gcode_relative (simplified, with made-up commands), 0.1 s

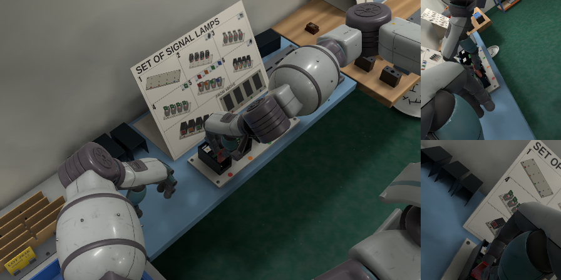R 617 125 110, 4 -8 -100, 100 3 4, 0, tips 22 48 153, 29 69 154, 6 68 154. L 598 381 166, 1 0 -100, 1 100 0, 62, tips 21 -16 153, 30 -99 155, 5 -99 155. Base. Camera 62 722 1173, 44 -44 -78, -71 -71 0

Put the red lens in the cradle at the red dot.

T1 G91 G1 X-0.9 Y-1.5 Z-2.2 A0.8 B0.0 C0.1 S0.0
T2 G91 G1 X0.0 Y0.0 Z0.0 A0.0 B0.0 C0.0 S62.3
